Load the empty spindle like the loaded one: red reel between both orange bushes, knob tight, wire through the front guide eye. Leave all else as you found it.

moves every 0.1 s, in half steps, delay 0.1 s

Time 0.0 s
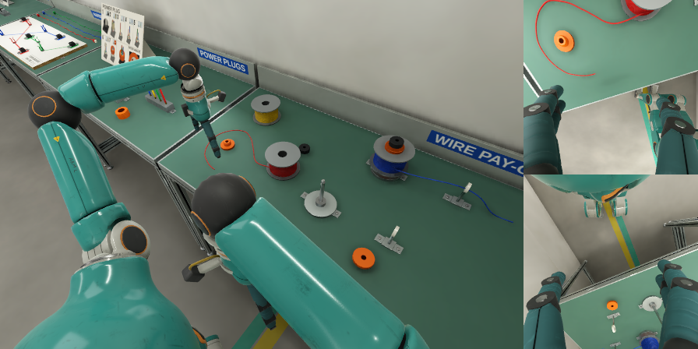C549 R485619293500600500454500589126t500425646i512574647m488574647e532577236 L450635405500600499546499411126t500575645i512426647m488426647e383579372

hold
R500494500e504506507 L500494500
R497482499e507508517 L500482500e496492505
R497468499501500497500e507500521 L499466498e492482507
R498454501e502490520 L499452498502500499500e493474508
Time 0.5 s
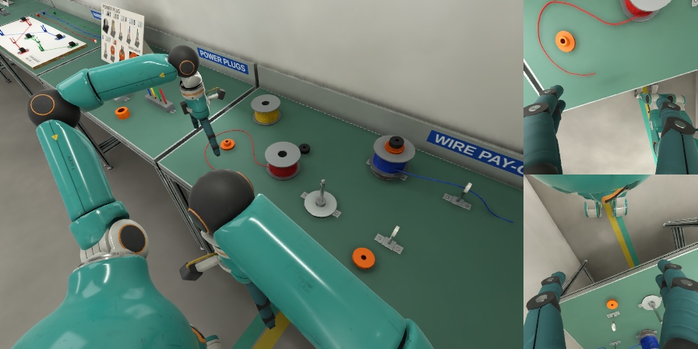C549 R485616293500600500453500589126t500425646i512574647m488574647e533578238 L450632405500600499546499411126t500575645i512426647m488426647e383579372

R500446500e498482517 L498444501e493470508
R499448498e497474511 L500448500e496470509
R499452498e496470505 L500452500499500498500e496470509
R500458500e495470503 L500460500e494474510
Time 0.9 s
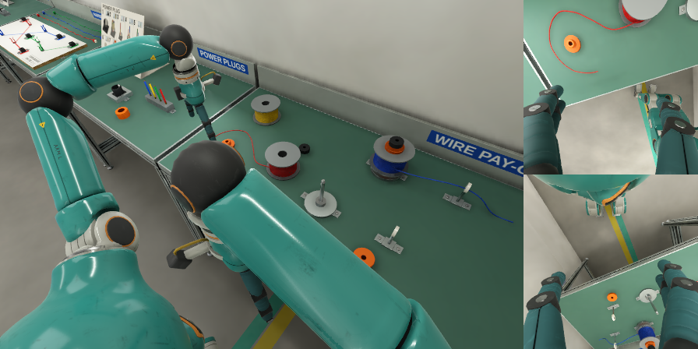C549 R485604292501600500454500589126t500425646i512574647m488574647e533574241 L450620405501600500546500411126t500575645i512426647m488426647e382572374

R498462501e494470501 L500460500e496476514
R500460500e494470501 L500460500e498480517
R502462499e493472499 L500462500501500502500e499488523
R503474501e495478496 L503476501e501506531
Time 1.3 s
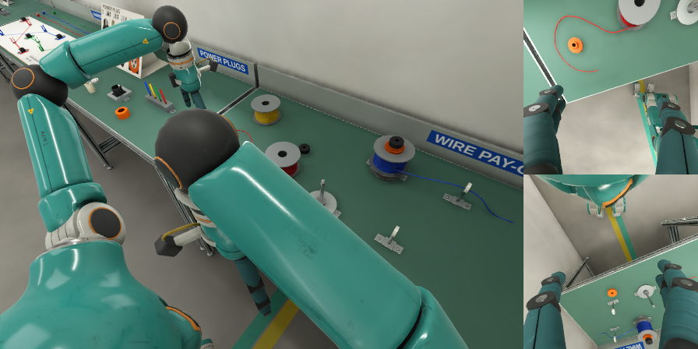C549 R485595292501600500454500589126t500425646i512574647m488574647e532567241 L450611405501600500546499411126t500575645i512426647m488426647e381567376

R504492503e500496500 L504494503499500503500e506522531
R504504503499500503500 L504506503e508522518
Le503510505
hold
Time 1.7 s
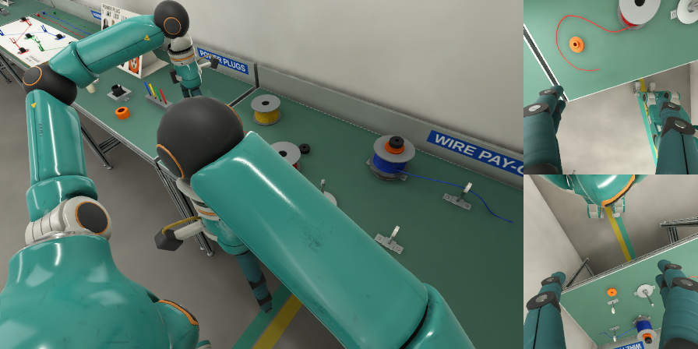C549 R485594293499600500453500589126t500425646i512574647m488574647e532566241 L450611406500600499546499411126t500575645i512426647m488426647e382570382

hold
hold
L500500500 B505500506
R501498502 B516502519
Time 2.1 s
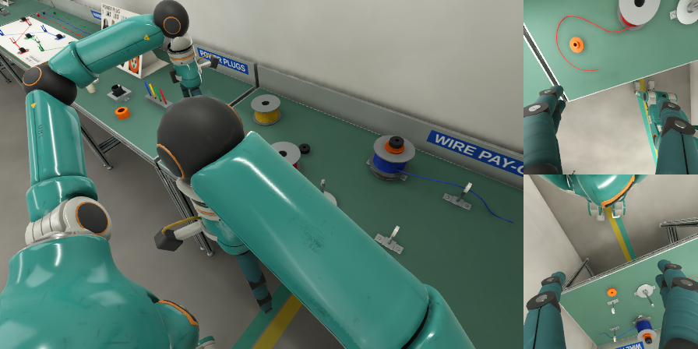C549 R485594293499600500453500588126t500425646i512574647m488574647e532566241 L450610406500600499546500411126t500575645i512426647m488426647e382570382

B530504536
B542506551
B550507562
B555508567
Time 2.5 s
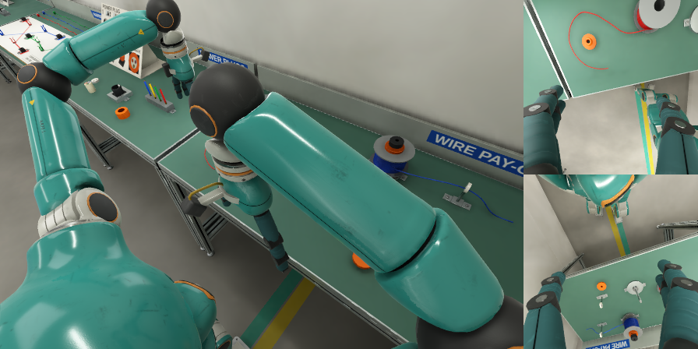C549 R491593308499600500443500582126t500425646i512574647m488574647e541566258 L443610416500600500556500417126t500575645i512426647m488426647e379569384

B555508567
B550508562
B542507553
B531504539
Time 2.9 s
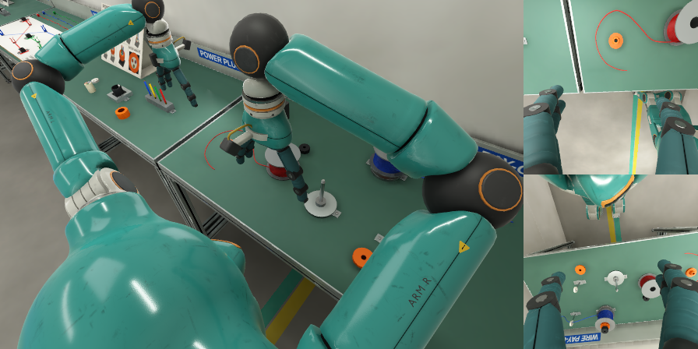C549 R497594335499600500429500570126t500425646i512574647m488574647e556566296 L430610432500600499571499430126t500575645i512426647m488426647e372569387

B518502522
hold
hold
hold
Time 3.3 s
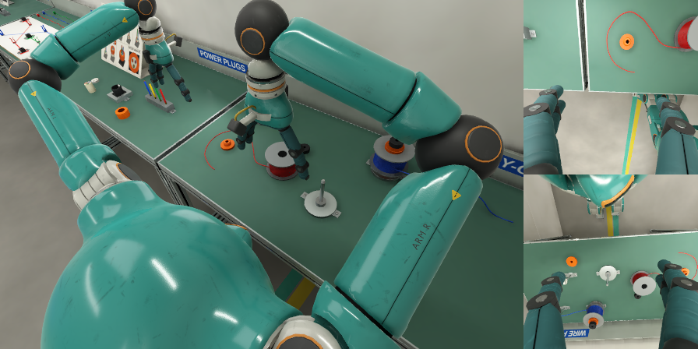C549 R498594343499600499425500566126t500425646i512574647m488574647e559566312 L425610436500600499575499434126t500575645i512426647m488426647e369570389

hold
hold
hold
hold
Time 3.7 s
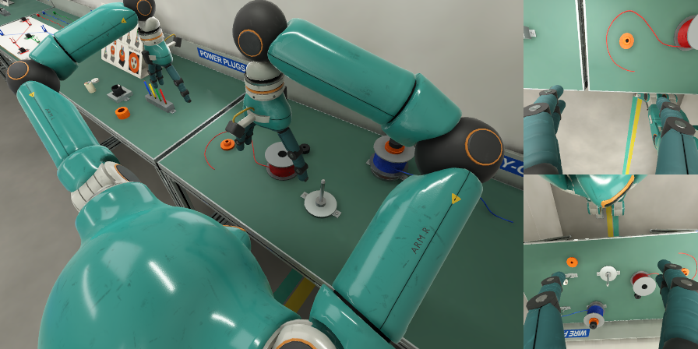C549 R498594343499600500425500566126t500425646i512574647m488574647e559566311 L425610435500600499575500434126t500575645i512426647m488426647e369570388

hold
R500500500 L500500500 E493502
E470508
E438517
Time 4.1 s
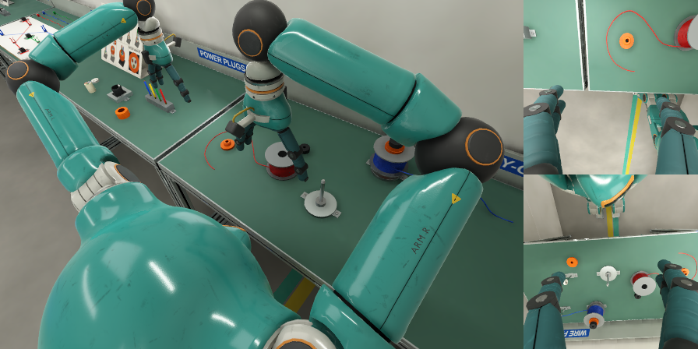C549 R497593343499600500425500566126t500425646i512574647m488574647e559566311 L424610435500600499575500434126t500575645i512426647m488426647e369570389

E409525
E394529
E401527
E428520
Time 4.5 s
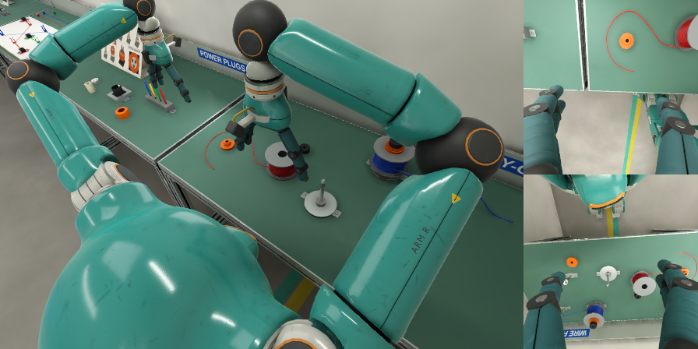C549 R498593343499600500425500566126t500425646i512574647m488574647e559566311 L424610435500600500575500434126t500575645i512426647m488426647e369569389

hold
hold
hold
hold
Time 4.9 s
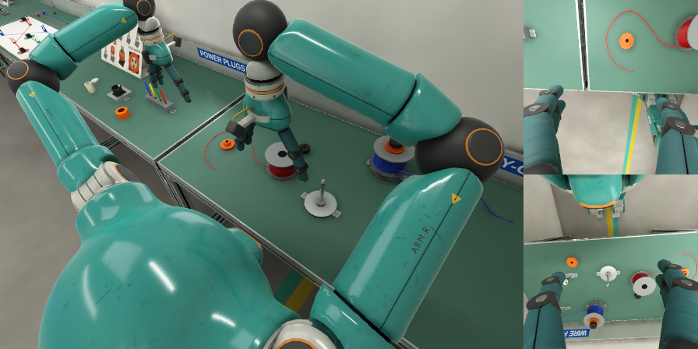C549 R498593343499600500425500566126t500425646i512574647m488574647e559566311 L424610435500600500575500434126t500575645i512426647m488426647e369569389

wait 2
R503504500t500501500i500499500m500499500 L501504502t500499500i500501500m500501500
R519522494t500509500i500491500m500491500e521498479 L512524505t500491500i500509500m500509500e501504502
R536544487t500512500i500488500m500488500e540494455 L525546510t500488500i500512500m500512500e509564537
R551562482t500511499i500489499m500489499e551492437 L537566513t500489500i500511500m500511500e515594553
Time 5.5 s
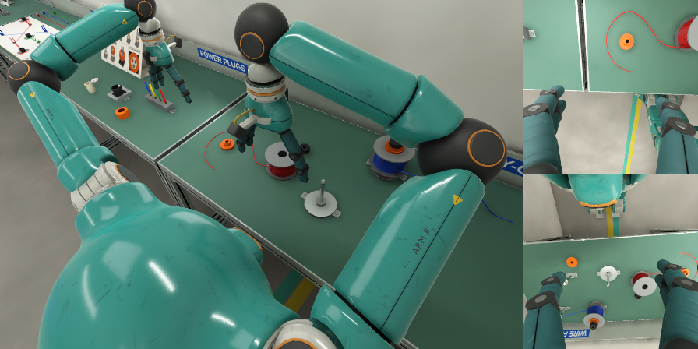C549 R499595343500600500425500566126t500428646i512570647m488570647e561566310 L425612436500600500575500434126t500572646i512429647m488429647e369570389

R558572481t500508499i500490499m500490499e553504436 L551578519t500492500i500511500m500511500e529590554
R562576480t500506500i500489500m500489500e554528443 L548586519t500494500i500511500m500511500e530574540
R564578479t500506500i500495500m500495500 L544582517t500494500i500511500m500511500
R564576479t500506500i500495500m500495500 L544580517t500494500i500511500m500511500
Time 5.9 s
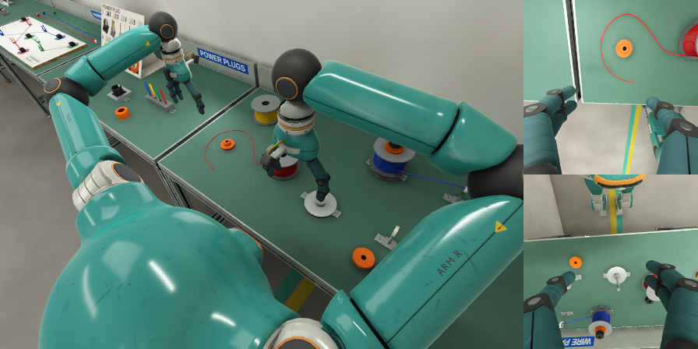C549 R511610339499600500425500566098t500441645i512555646m488555646e572568297 L434628439500600499575499434098t500559646i512445647m488445647e374588399

R562576480t500507500i500496500m500496500 L544582517t500493500i500511500m500511500
R561576479t500500501i500495500m500495500 L545582519t500492500i500504500m500504500
R561576479t500512501i500486500m500486500 L544580517t500492500i500504500m500504500
R561576479t500502500i500499500m500499500 L544580517t500492500
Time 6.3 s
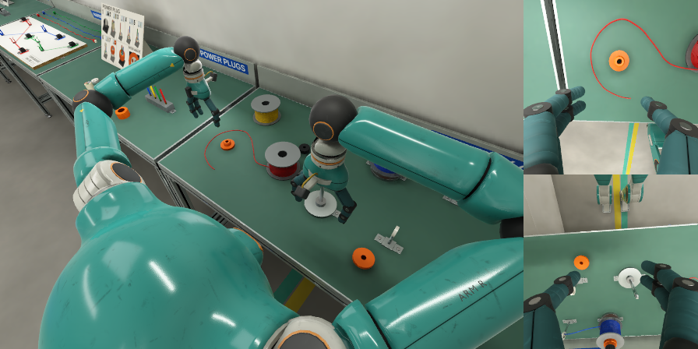C549 R525627334499600500425499566086t500447646i512550647m488550647e582579286 L444645443500600499575499434078t500551646i512456647m488456647e381601405

R562576480t500503499i500498500m500498500 L541578517i500508499m500508499
R562576480499498498500t500497499i500505500m500505500e521534439 L534566515t500501500i500501500m500501500
R561574479e517532440 L525548510t500500499i500501500m500501500
R561574479i500503500m500503500e514542443 L514524507503500500500t500498499i500497500m500497500
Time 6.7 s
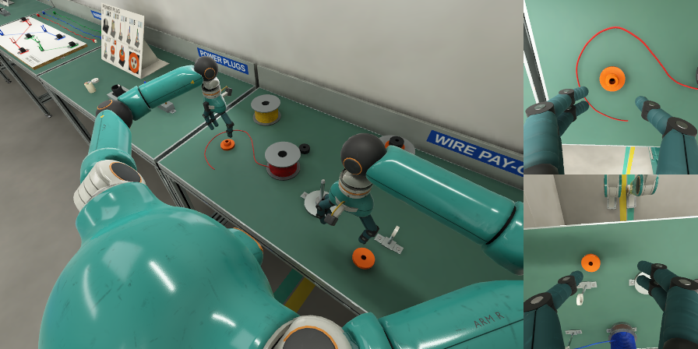C549 R538643330499600500425500566078t500451646i512546647m488546647e587588273 L452661446500600499575499434066t500544646i512461646m488461646e389611408

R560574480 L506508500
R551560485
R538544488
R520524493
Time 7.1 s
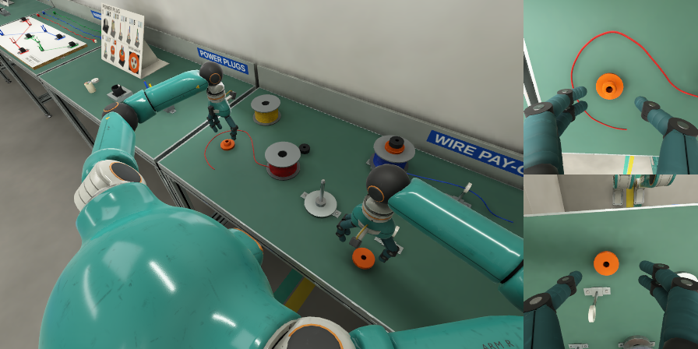C549 R551658326500600500424500565081t500450646i512548647m488548647e590596262 L454665447500600500575500434067t500543645i512458647m488458647e391613408

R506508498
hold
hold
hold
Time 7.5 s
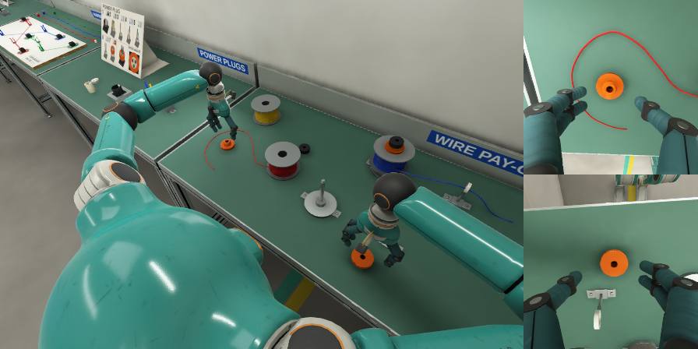C549 R553662325500600500424500565082t500450646i512548647m488548647e590597259 L454665447500600500575500434067t500543645i512458646m488458646e391613408

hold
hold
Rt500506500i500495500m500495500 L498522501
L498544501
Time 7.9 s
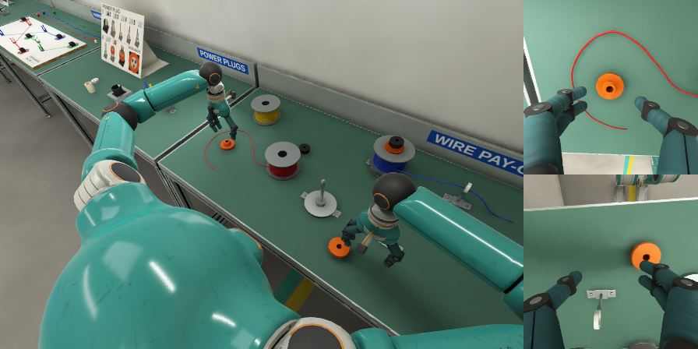C549 R553662325500600500424500565082t500450646i512548647m488548647e590597260 L454665447500600500575500434067t500543645i512458646m488458646e391613408

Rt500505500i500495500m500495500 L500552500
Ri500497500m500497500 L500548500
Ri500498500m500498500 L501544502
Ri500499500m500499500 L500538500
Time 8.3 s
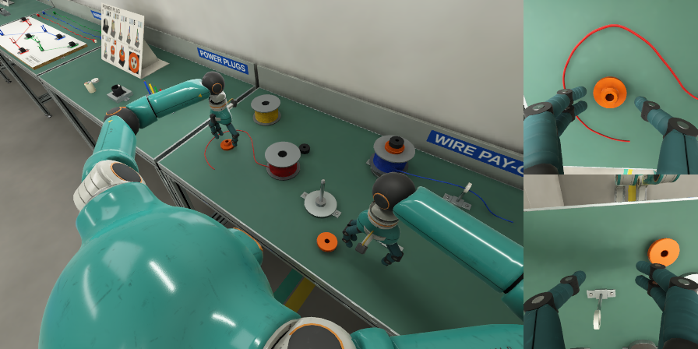C549 R553662325500600500424500565071t500456646i512543647m488543647e590597260 L454674447500600500575500434067t500543645i512458646m488458646e391617407

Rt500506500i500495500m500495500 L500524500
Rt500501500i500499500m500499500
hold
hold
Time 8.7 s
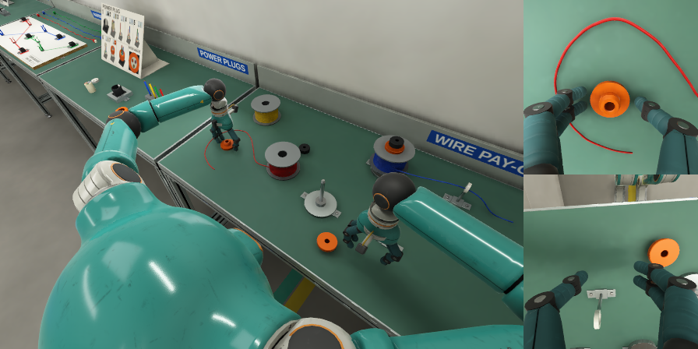C549 R553662325500600500424500565066t500458646i512541647m488541647e590597260 L454679447500600500575500434067t500543645i512458646m488458646e391619407

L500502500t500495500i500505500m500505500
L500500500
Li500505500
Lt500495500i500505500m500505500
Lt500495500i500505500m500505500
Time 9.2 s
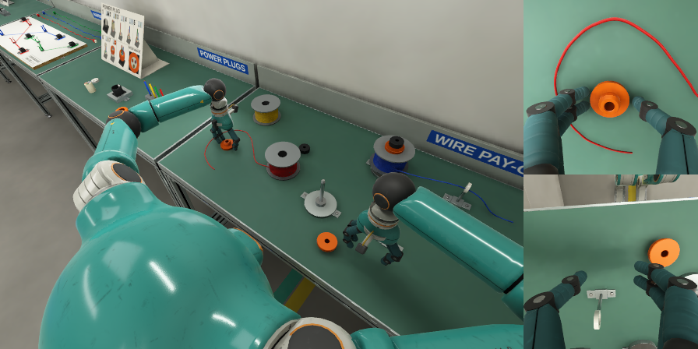C549 R553662325500600500424500565067t500457646i512541647m488541647e590597260 L454679447500600500575500434060t500539645i512462646m488462646e391619407

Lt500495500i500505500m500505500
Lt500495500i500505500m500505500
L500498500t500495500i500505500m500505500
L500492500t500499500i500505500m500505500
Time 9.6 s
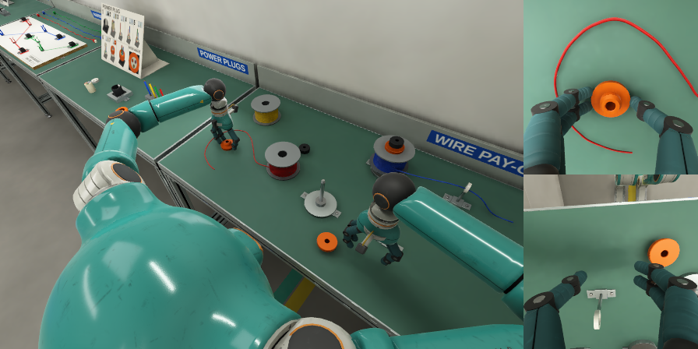C549 R553662325500600500424500565067t500457646i512541647m488541647e590597260 L454679447500600500575500434051t500535645i512468647m488467647e391619407

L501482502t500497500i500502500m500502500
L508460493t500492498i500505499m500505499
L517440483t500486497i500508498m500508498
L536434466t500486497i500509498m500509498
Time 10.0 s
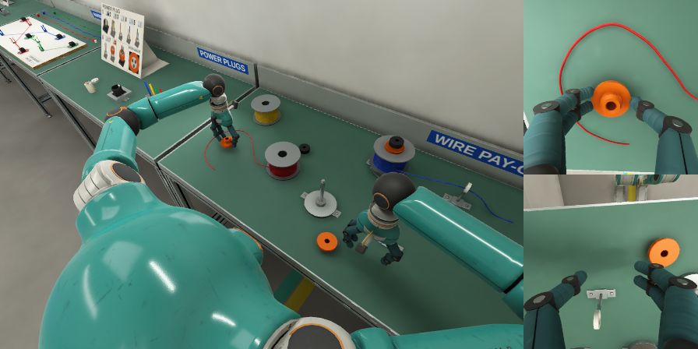C549 R553662325500600500424500565067t500457646i512541647m488541647e590597260 L455673446500600500575500434049t500534645i512469647m488468647e391617407

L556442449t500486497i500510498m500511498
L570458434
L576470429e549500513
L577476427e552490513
